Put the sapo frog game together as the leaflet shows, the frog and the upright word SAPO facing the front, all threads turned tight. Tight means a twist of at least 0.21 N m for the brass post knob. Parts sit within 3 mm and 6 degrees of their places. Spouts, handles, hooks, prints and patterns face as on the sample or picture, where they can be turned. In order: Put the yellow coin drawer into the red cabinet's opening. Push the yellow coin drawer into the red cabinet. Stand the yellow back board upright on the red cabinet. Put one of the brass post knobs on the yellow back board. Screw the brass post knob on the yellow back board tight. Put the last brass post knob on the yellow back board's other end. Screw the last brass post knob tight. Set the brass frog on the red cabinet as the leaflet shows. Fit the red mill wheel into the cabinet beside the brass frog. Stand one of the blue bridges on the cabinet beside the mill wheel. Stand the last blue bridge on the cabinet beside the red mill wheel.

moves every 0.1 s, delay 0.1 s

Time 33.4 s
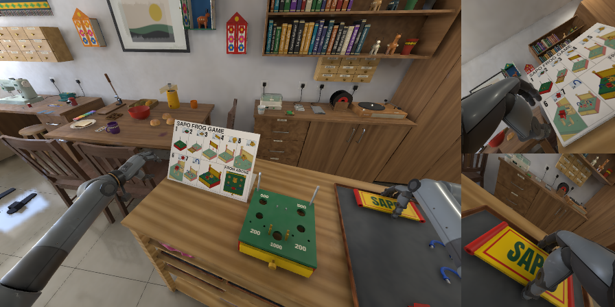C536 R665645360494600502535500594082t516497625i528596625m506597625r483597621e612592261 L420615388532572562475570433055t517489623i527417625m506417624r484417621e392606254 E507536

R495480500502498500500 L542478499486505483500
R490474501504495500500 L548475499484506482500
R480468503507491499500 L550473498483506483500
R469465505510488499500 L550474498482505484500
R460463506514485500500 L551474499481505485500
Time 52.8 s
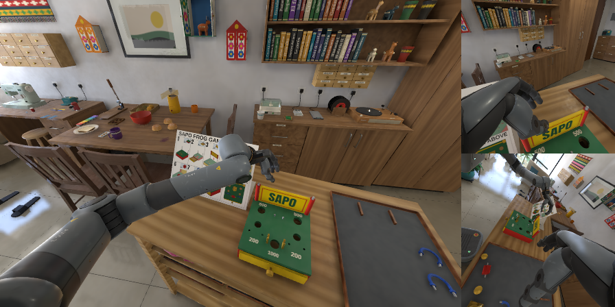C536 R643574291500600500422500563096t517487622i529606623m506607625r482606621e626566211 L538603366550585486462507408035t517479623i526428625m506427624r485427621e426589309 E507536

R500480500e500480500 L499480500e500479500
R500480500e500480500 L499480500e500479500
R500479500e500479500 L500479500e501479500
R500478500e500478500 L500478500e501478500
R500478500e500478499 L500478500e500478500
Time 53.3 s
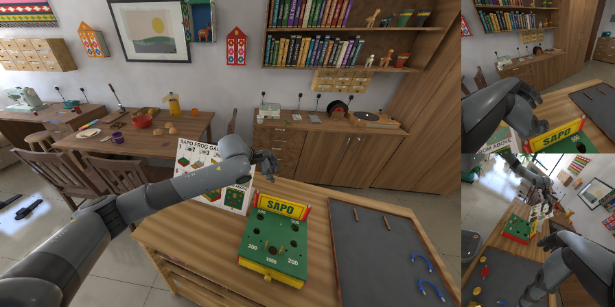C536 R644574291500600500422500563096t517487622i529606623m506607625r482606621e626565211 L538604366550585486462507408035t517479623i526428625m506427624r485427621e426588309 E507536

R499479500e500479499 L499480500e500479500
R499479500e500479500 L499479500e500479500
R500481500e500481499 L500481499e501480500
R500486500e499482498 L500486499e501482499
R500492500e499490498 L500492500
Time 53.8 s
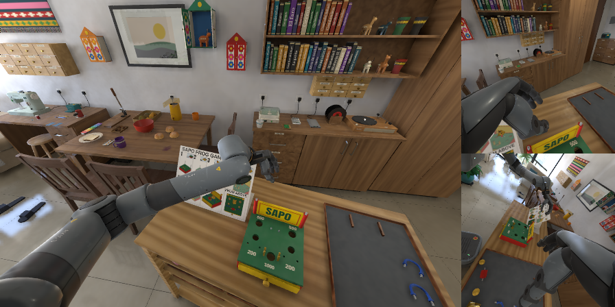C536 R644576291500600500422500563096t517487622i529606623m506607625r482606621e626566211 L538605366550586486462507408035t517479623i526428625m506427624r485427621e426588309 E507536

Re500497500
hold
R500499500
hold
hold
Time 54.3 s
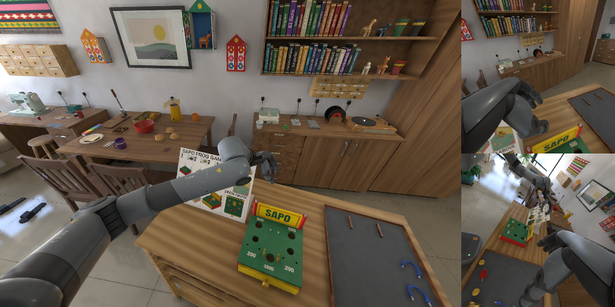C536 R644576291500600500422500563096t517487622i529606623m506607625r482606621e625566210 L538605366550585486462507408035t517479623i526428625m506427624r485427621e426588308 E507536

hold
Rr501494501
Rr503469499 L500500500
Rr505440475
Rr504444450
Rr502470454
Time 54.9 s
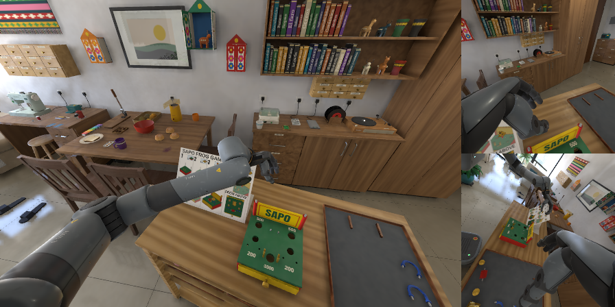C536 R644576291500600500422500563096t517487622i529606623m506607625r485570617e625566211 L538605366550585486462507408035t517479623i526428625m506427624r485427621e426588308 E507536

Rr500493475
Rr500499493
Rr500500495
Rr500501496 E493503
Rr500501497 E471513
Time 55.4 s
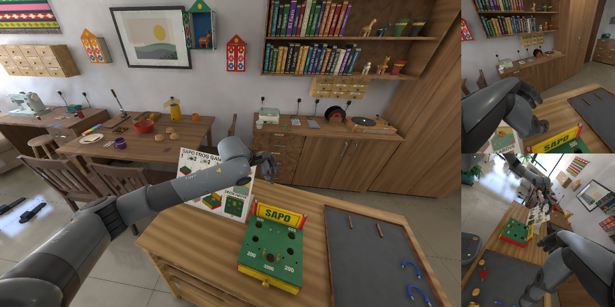C536 R644576291500600500422500563096t517487622i529606623m506607625r487539570e625566211 L538605366550585486462507408035t517479623i526428625m506427624r485427621e426588309 E507536

E439528
E408542
E388552
E385553
E402545
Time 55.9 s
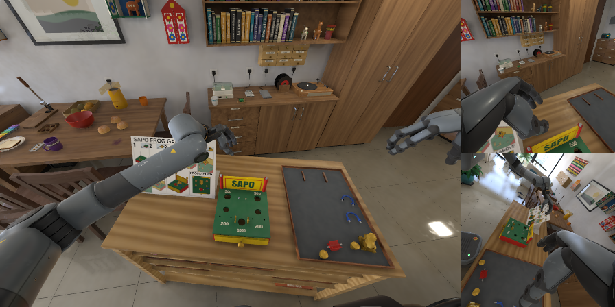C545 R615573337500600500406500533096t517487622i529606623m506607625r487540567e625563255 L491602372552585504495507400035t517479623i526428625m506427624r485427621e404585281 E487545

E434530
hold
hold
hold
hold
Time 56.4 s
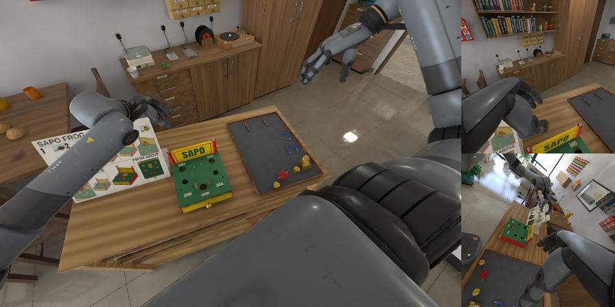C555 R571570373500600500400500499096t517487622i529606623m506607625r487540567e609560299 L443600362547585522530507405035t517479623i526428625m506427624r485427621e393583246 E467554

hold
hold
R499506497t500501500i500499500m500499499
R497515494t500506502i499494501m500494500
R495527489t500512502i499489501m500488500
R493538484500499500500t500514501i499486500m500488500
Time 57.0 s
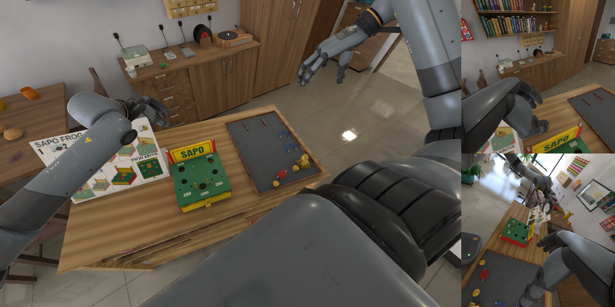C555 R570575371500600500400500498095t517490623i529601624m506603625r487540567e610565297 L442600362547585522531507405035t517479623i526428625m506427624r485427621e393583246 E467554

R491547480t500511500i499488500m500488500e504524475
R490553478500499500500t500509499i500495500m500488500e504523470
R489556477t500505500i499494500m500495500e501524470
R489557477500499501500t500505500m500496500e499523471
R489556478t500511500i500494500m500496499r500500499e498519472
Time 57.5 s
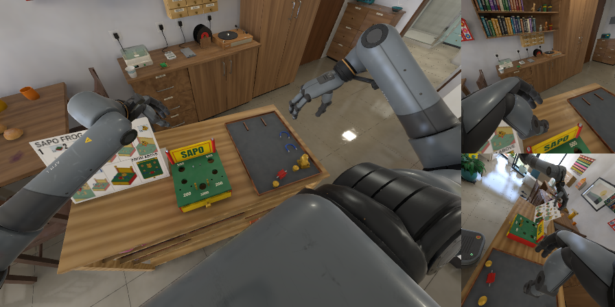C555 R565600361501600500400501497064t517506623i527587625m506586625r487540567e611576284 L442600362547585522531507405035t517479623i526428625m506427624r485427621e393583246 E467554

R489555478500499500500t500502500i500499500m500498500r500500499e498515474
R489556477500498500500r500500501
R490556477r500500501
R490556477500499500500
R489556477
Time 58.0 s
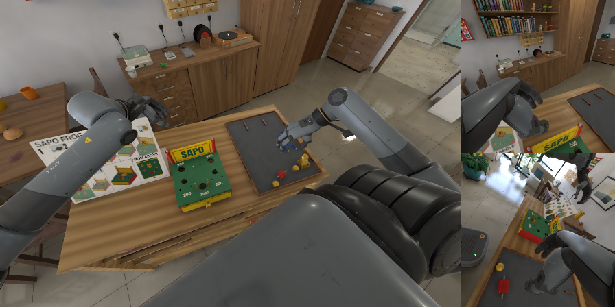C555 R559631348500600500400500494058t517510624i527584624m506584625r487540567e609585270 L442600362547585522531507405035t517479623i526428625m506427624r485427621e393583246 E467554

R490555478500499500500
R491552481
R492545485501499500500
R495537489
R497524494
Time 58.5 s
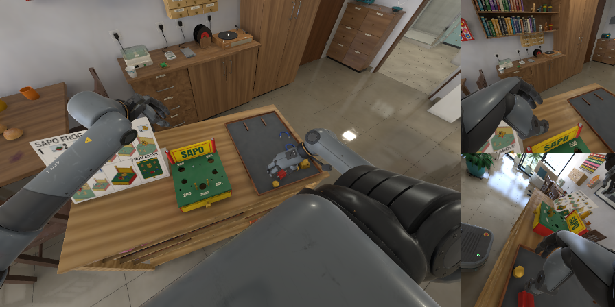C555 R553661337500600500400500492058t517509624i527584624m506584625r487540567e605592262 L442599362547585522531507405035t517479623i526428625m506427624r485427621e393583246 E467554

R499513497
R500506499
hold
hold
hold
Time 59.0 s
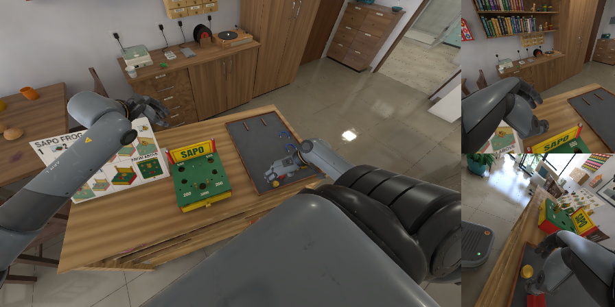C555 R553668336500600500400500492058t517509624i527584624m506584625r487540567e604594261 L442600362547585522531507405035t517479623i526428625m506427624r485427621e393583246 E467554

hold
R501503500t500503500i500497500m500497500
R501508500500499499500t500505500i499495500m500495500
R501513501t500505500i499495500m500495500
R501516501t500504500i500495500m500495500
R500515500t500504500i500495500m500495500
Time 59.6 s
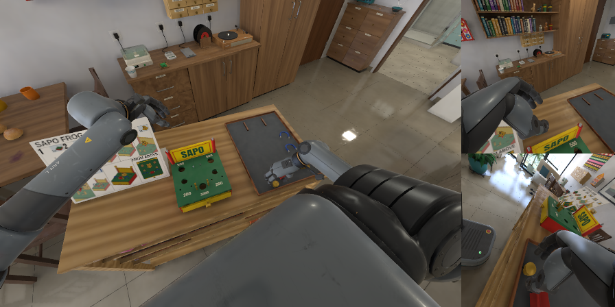C555 R553673336501600500400501491048t517514624i526578624m506579625r487540567e602596263 L442600362547585522531507405035t517479623i526428625m506427624r485427621e393583246 E467554

R500513499t500504500i500495500m500495500
R500510500t500504500i500495500m500495500
R500506500t500504500i500496500m500495500
Rt500504500i500496500m500495500
Rt500504500i500496500m500495500
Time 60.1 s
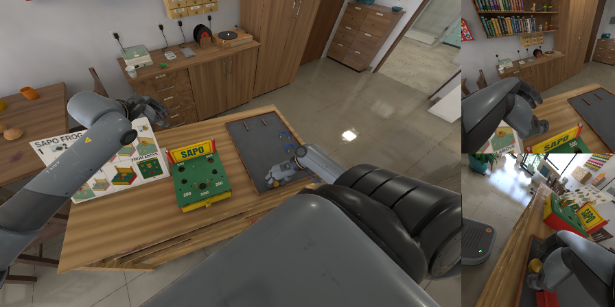C555 R553678336501600500400501491036t517519624i526572624m506571625r487540567e601597264 L442600362547585522531507405035t517479623i526428625m506427624r485427621e393583246 E467554

R500500500t500504500i500496500m500495500
Rt500505500i500496500m500495500
Rt500505500i500496500m500495500
Rt500505500i500495500m500495500
Rt500501500i500499500m500499500
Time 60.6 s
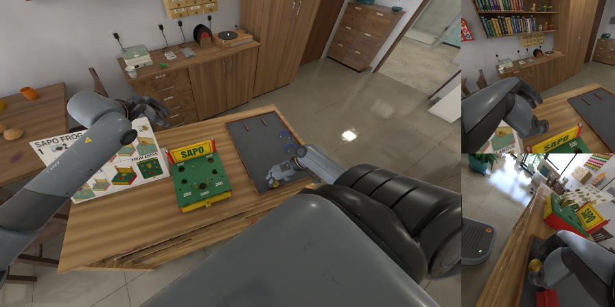C555 R553678336501600500400501491024t517525624i525566625m506564625r487540567e601597264 L442600362547585522531507405035t517479623i526428625m506427624r485427621e393583246 E467554

Rt500507498i500498499m500497498r500500499
Rt501514496i500495498m500495497r500500497
Rt501518495i499492498m500492497
Rr500500497
Ri499491498m500491497r500500497
Rt502516496r500500497 L499500499
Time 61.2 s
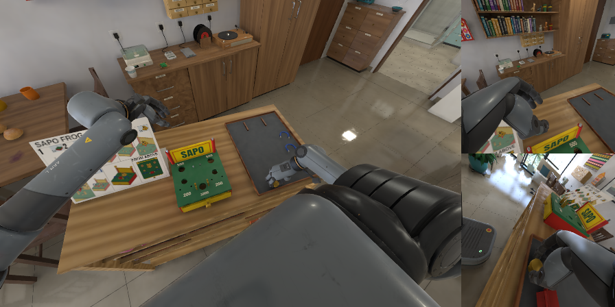C555 R553678336501600500400501491021t517527623i525566625m506563625r487540564e601597264 L442600362547585522531507405035t517479623i526428625m506427624r485427621e393583246 E467554

R500498500r500500497 L495497495499502501500
R500496500 L490494489499505503500
R500492500m500492497r500500497 L482489481499510505500
R499488499 L473485472498514506500
R494482500500499500500 L465482464497517508500
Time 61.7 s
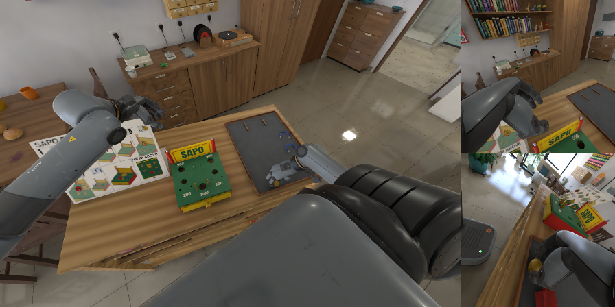C555 R553676336501600500400501491021t517527623i525565625m506563625r487540560e602597263 L437597357545588517523507403035t517479623i526428625m506427624r485427621e389579242 E467554

R488478501500497500500r500501499 L461483458498520509500
R477476503500494500500 L460486457499521510500
R466476506500492500500 L459492456499521510500
R455477508499489500500r500501499 L458497455499522510500
R448478510499487500500 L458501456500522510500
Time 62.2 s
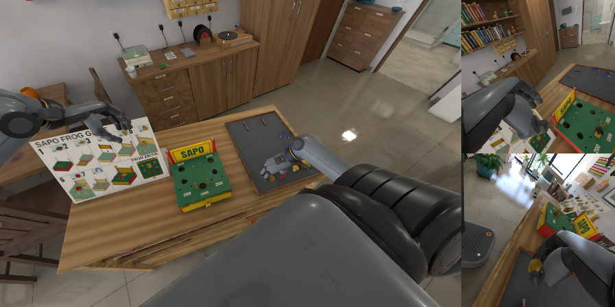C555 R543665338501600500401501483021t517527623i525565625m506563625r487541558e603595268 L416590334532595501486505401035t517479623i526428625m506427624r485427621e379567224 E467554

R445479510500486500500 L459509458501521510500
R445479509500486500500 L461517458502521509500
R445479509500487501500 L464526459503521509500
R444478510500487501500 L466532462504521509500e502498472
R444478510500486501500 L470533466503519508500
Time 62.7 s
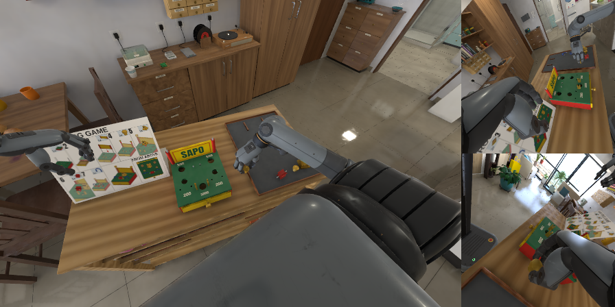C555 R510652343501600500410501456021t517527623i525565625m506563625r487542557e590601297 L392599309510599496445502417035t517479623i526428625m506427624r485427621e378564203 E467554

R444478510500486501500 L475530472503515507500
R444479510500486501500 L482522480503511505500
R445479510500487501500 L489513488501507503500
R445478510500487501500 L495506494500504501500
R445478510500486501500
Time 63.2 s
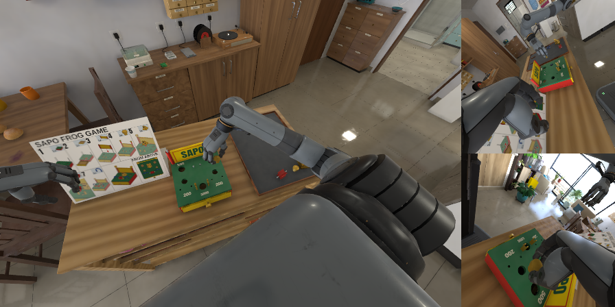C555 R483642348500600500424500435021t517527623i525565625m506563625r487542557e570602316 L382610298500600500428500431035t517479623i526428625m506427624r485427621e379564197 E467554

R445478510501486500500
R444478510501487501500t503517496r500501500
R444478510500487501500
R446479509500487501500
R452485508501488501500
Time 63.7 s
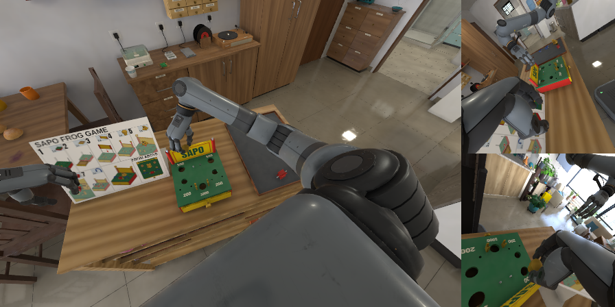C555 R452630354500600499444500417021t517527624i525565625m506563625r486543557e536593331 L381611297500600499427500432035t517479623i526428625m506427624r485427621e379564196 E467554

R461492507501490501500
R474501505501494500500
R486508503500497500500
R494509502
R499507501501500501500
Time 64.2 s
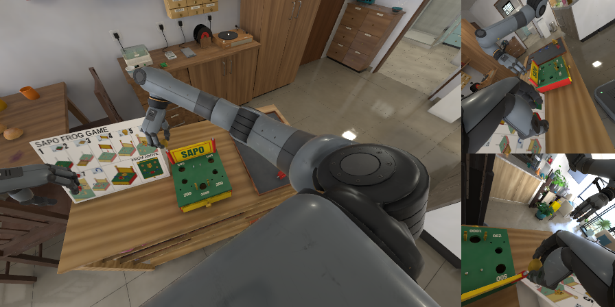C555 R433628357501600499458500409021t518527624i525565625m506563625r486543557e512580332 L382611297500600499427500432035t517479623i526428625m506427624r485427621e379564197 E467554

hold
R501501500
hold
hold
R500501500
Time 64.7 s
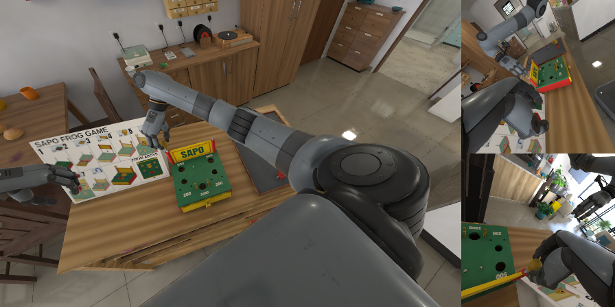C555 R433630357500600500458500409021t518527624i525565625m506563625r486543557e511581331 L381611297500600499427500432035t517479623i526428625m506427624r485427621e379564197 E467554

R500503500
R500504500
R500505500
R500505500
R500505500
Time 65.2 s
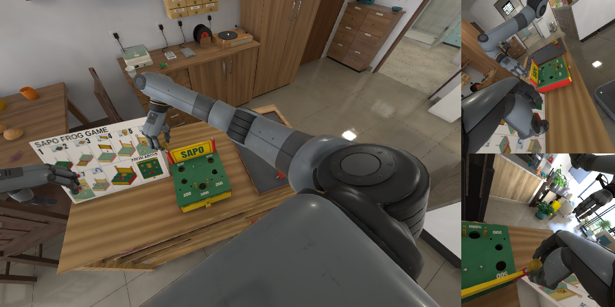C555 R432632358500600500458500409021t518527624i525565625m506563625r486543557e511581331 L381611297500600499427500432035t517479623i526428625m506427624r485427621e379564196 E467554

R500504500
R500504499
R500505499
R500505500
R500504500
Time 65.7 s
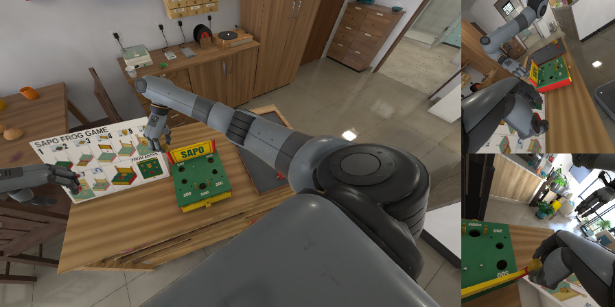C555 R432635358500600500458500409021t518527624i525565625m506563625r486543557e510581330 L381611297500600499427500432035t517479623i526428625m506427624r485427621e379564197 E467554

R500504500
R500505500
R500505500
R500500500
hold
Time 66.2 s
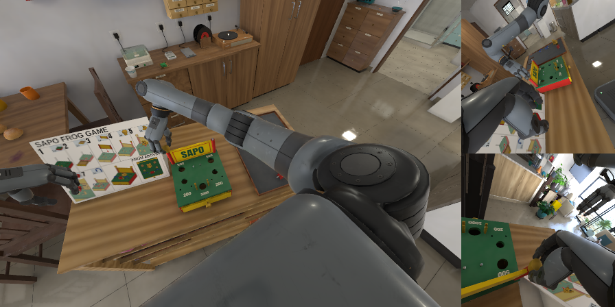C555 R432637358500600500458500409021t518527624i525566625m506563625r486543557e509582330 L381611297500600499427500432035t517479623i526428625m506427624r485427621e379564197 E467554

hold
Rt501516495i499491497
hold
hold
R501499501500502500500
R501499501500510500500
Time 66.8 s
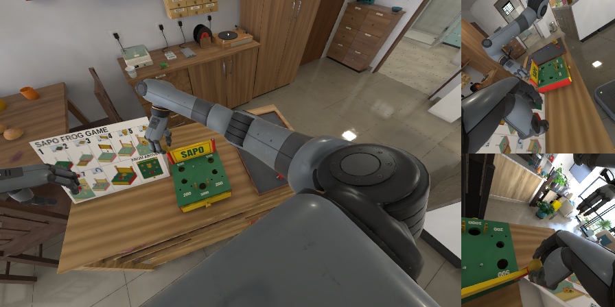C555 R432637357500600500457500410021t518527623i525565624m506563625r486543557e510582330 L381611297500600499427500432035t517479623i526428625m506427624r485427621e379564197 E467554

R501499500500520500500t501514497i499492498m500494498
R501500500500532500500
R501500500500542500500t501513497
R501500500500547501500
R500500500499547501500
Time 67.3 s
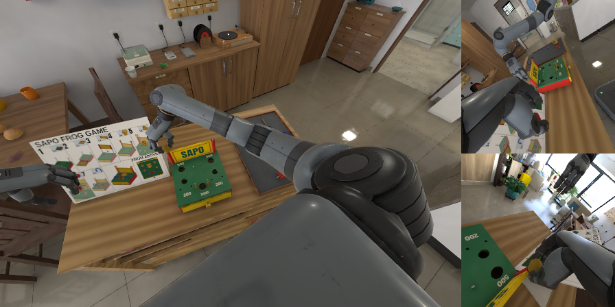C555 R432637357501600501416501446021t517527624i525566625m506563625r486543557e524593328 L381611297500600499427500432035t517479623i526428625m506427624r485427621e379564197 E467554

R500500500499547501500i499493498
R500500500500547500500
R499500500500548500500e505524474
R499500501500548501500
R499500501500548501500
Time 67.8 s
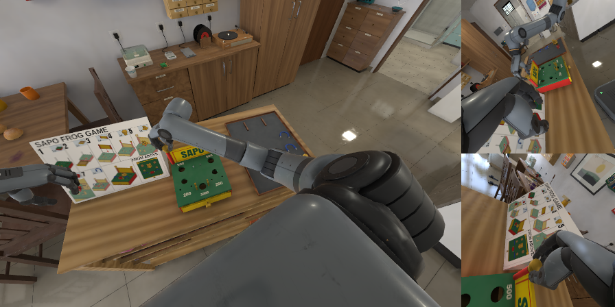C555 R432637358500600500409500541021t517527624i525565624m506563625r486543557e535609314 L381611297500600499427500432035t517479623i526428625m506427624r485427621e379564197 E467554

R499501502499548500500
R499501502499547499500e478503488
R499501501500548499500e479493503
R499501502500548499500e477485513
R499501502500546500500e473479518
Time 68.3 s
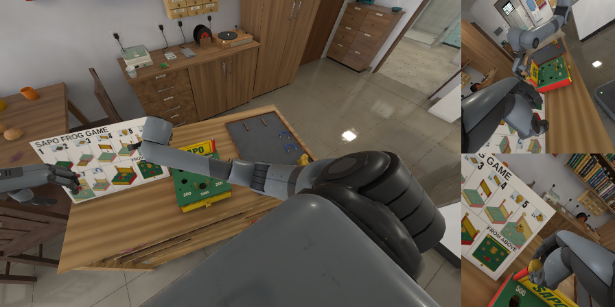C555 R432637358499600499468500595021t516526624i525565624m506563625r486543557e526611309 L381611297500600499427500432035t517479623i526428625m506427624r485427621e379564197 E467554

R499501502500540499500e473481513
R500501503500530499500t504514497m500495498
R500501502500517499500
hold
hold
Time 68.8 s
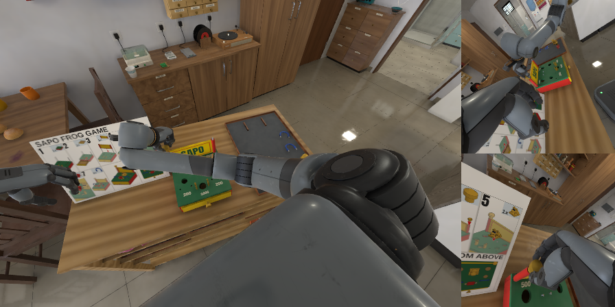C555 R432637358499600501522499597021t516525624i525564624m506562625r486543557e515605313 L381610297500600500427500432035t517479623i526428625m506427624r485427621e379564197 E467554

R500500501500500500500
hold
hold
hold
R499501502499499499500t504512497i500496499m500496498
R499501502499496499500t502505499i500498499m500498499
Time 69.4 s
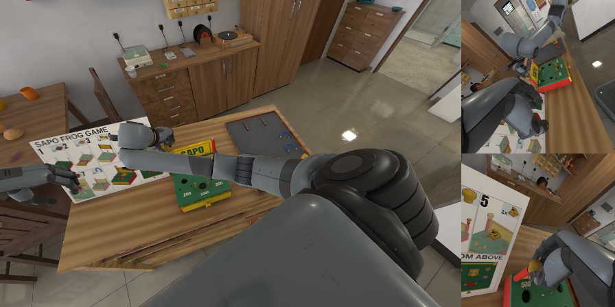C555 R432637358499600501523499597021t516525624i525564624m506562625r486543557e515605312 L381610297500600499427500432035t517479623i526428625m506427624r485427621e379564197 E467554

R499501502499489499500t500499500i500501500m500501500e510499508
R498501501500479499500i500501500
R499501500500464499500t500499500i500502500m500502500e533499516
R500501499500452499500t500498500i500503500m500502500
R501500499500447500500t500496500i500505500m500505500
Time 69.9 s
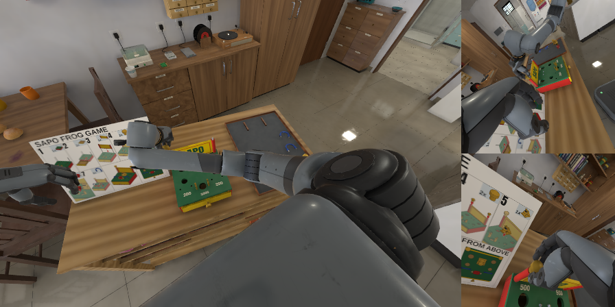C555 R432637358500600500489500599026t516523624i525565624m506565625r486543557e524605317 L381611297500600499427500432035t517479623i526428625m506427624r485427621e379564197 E467554

R502499499500445500500m500507500r500498504e540487521
R501499499500445500500t500500499i500503501m500505500r500497506
R500500500500446500500t500502500r500498507
R500500501500447500500i500501500r500499506
R501499501500449500500
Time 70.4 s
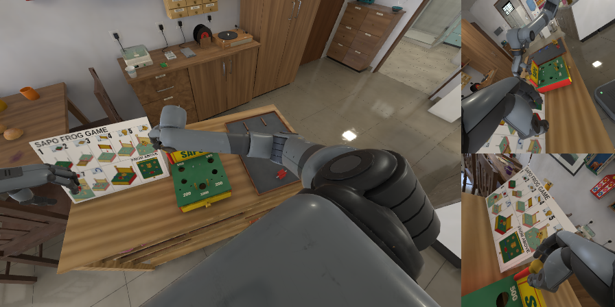C555 R432638357500600500406500533034t516521624i526571625m506571625r487540564e542593330 L381611297500600499427500432035t517479623i526428625m506427624r485427621e379564197 E467554

R501499501500449500500r500500502
R501499501500448500500
R500498501499447500500
R499498500499447500500
R499498499499455500500
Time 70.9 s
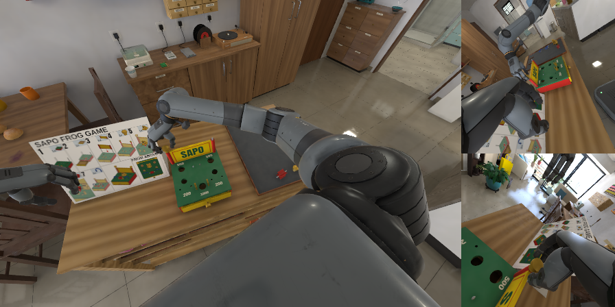C555 R433638358500600501414501448033t517522624i526571624m506571625r487540566e532583336 L381610297500600499427500432035t517479623i526428625m506427624r485427621e379564197 E467554

R499498498499466500500
R500499498500480500500
R501499499
hold
hold
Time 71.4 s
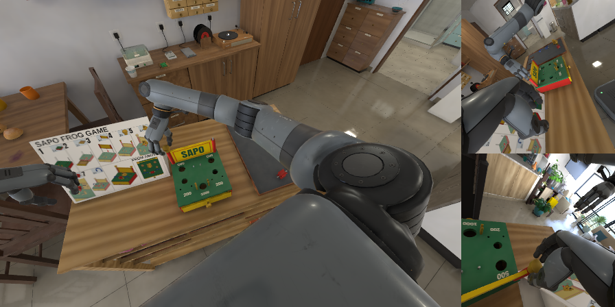C555 R433637357499600500453500412033t516522624i526571624m506571625r487540566e515577335 L381611297500600499427500432035t517479623i526428625m506427624r485427621e379564197 E467554

hold
hold
Rt500506500i500496500m500495500
R500500500500501500500
R500500500500502500500t500506500i500496500m500495500
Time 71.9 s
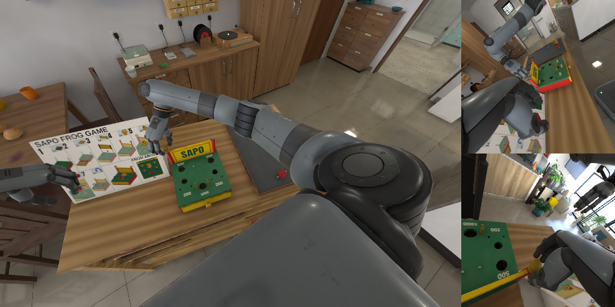C555 R433637357499600500452500412031t516523624i526570624m506570625r487540566e515577334 L381611297500600499427500432035t517479623i526428625m506427624r485427621e379564197 E467554

R500500499500503500500t500500499i500496500m500495500
R500500499500504500500i500496500m500495500
R500500499500505500500i500501500m500494500
R500500499500512500500t501507499i500500499m500499499
R500500500500521500500t502514498i500497499m500498498r500500498
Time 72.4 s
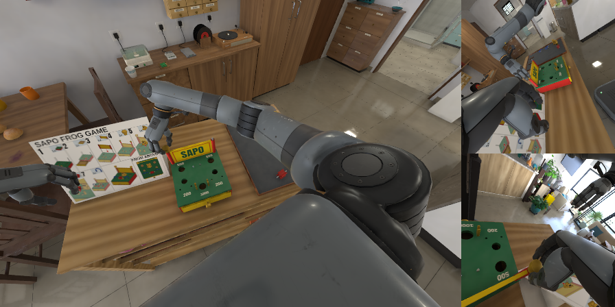C555 R432637357500600500447500415024t516524623i525565625m506563625r487540566e517578335 L381611297500600499427500432035t517479623i526428625m506427624r485427621e379564197 E467554

R501500500499535500500r500500497
R501500499499547500500i500496499m500497498
R500500498500551501500t502512497i500494499m500496498r500500497
R499500497500550501500t503513497i499493498m500495498r500500497e533524488
R498500497499550501500r500500497
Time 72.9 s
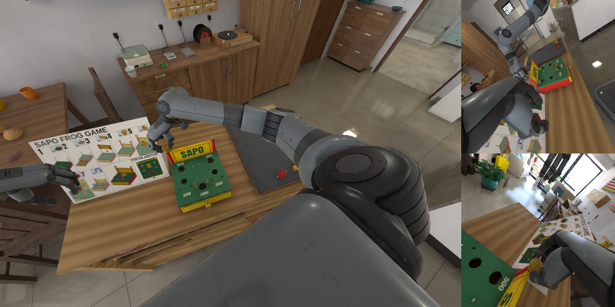C555 R432638357501600500405501470022t516527624i525567624m506564624r487540563e537585335 L381611297500600499427500432035t517479623i526428625m506427624r485427621e378564196 E467554

R498500498499551501500r500500497
R498500498500551501500e497530478
R498500498500552501500r500501497
R497500499500553500500
R497501500500554500500
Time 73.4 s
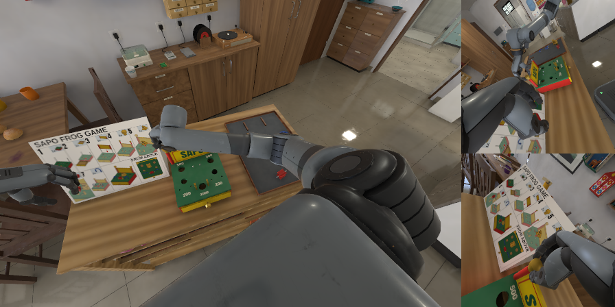C555 R432637357500600499428501569021t515527624i525566624m506563624r487541558e536602322 L381610297500600499427500432035t517479623i526428625m506427624r485427621e378564196 E467554

R497501500501554500500r500501499e459510481
R498501501500552500500
R498501501500544499500e460496488
R498501501500534499500
R498501501501520499500
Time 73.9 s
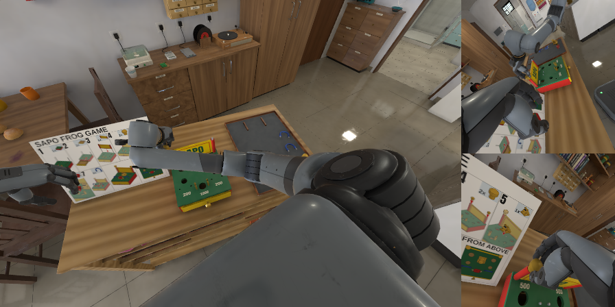C555 R432637358499600499505501600021t515527624i525566624m506563624r487542557e520605316 L381610297500600499427500432035t517479623i526428625m506427624r485427621e379564197 E467554

hold
hold
R500501501500500500500
Rt505514497m500496499r500501500
R499501501
